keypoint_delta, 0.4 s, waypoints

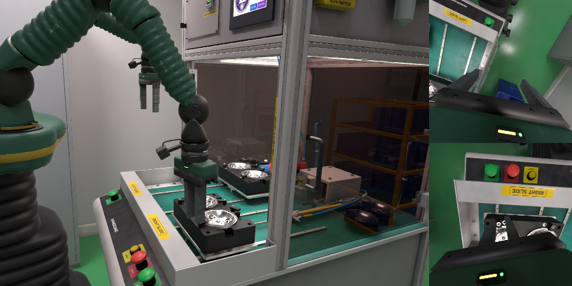R -36 341 713, 3 100 2, -67 0 74, 24. L -269 144 1304, 0 100 0, -59 0 81, 110. Base. Camera 460, 1 21 98, 100 -3 0

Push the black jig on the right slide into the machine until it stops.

R437522519545489519560490530 L500500500500500500500500500 B500500500
